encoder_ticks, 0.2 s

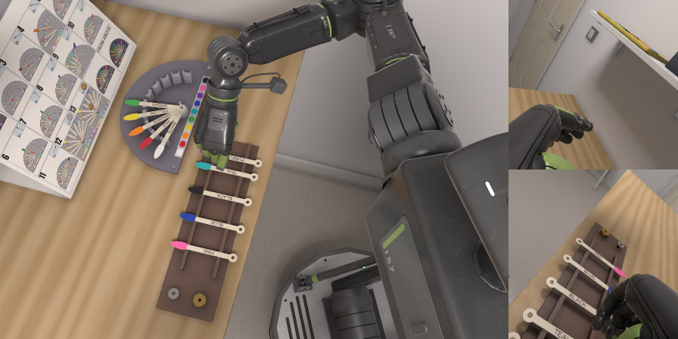R joints -35 65 26 115 98 -68 -60, 301 -367 84, 0 -1 -100, 42 91 -1, 5, tips 18 32 106, 18 61 107, 6 43 74, -10 40 66, -21 40 59. L joints 62 41 -43 139 22 -98 136, 491 130 412, 70 -62 -35, -65 -76 3, 96, tips 15 12 123, 21 -106 124, 4 -106 125, -13 -107 122, -28 -104 102. Torso joints 472. Base. Camera 309 59 1035, -6 -37 -93, -98 18 -1
1646,2785,2348,3357,3159,1277,1370,5,18,32,106,18,61,107,6,43,74,-10,40,66,-21,40,59,2750,2518,1561,3631,2295,929,3600,96,15,12,123,21,-106,124,4,-106,125,-13,-107,122,-28,-104,102,472,0,0,2048

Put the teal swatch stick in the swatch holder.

1625,2750,2310,3399,3100,1318,1394,5,18,32,107,18,61,107,6,43,74,-10,40,66,-21,39,60,2751,2517,1560,3629,2294,929,3600,96,15,12,123,21,-106,124,4,-106,125,-13,-107,122,-28,-104,102,472,0,0,2048
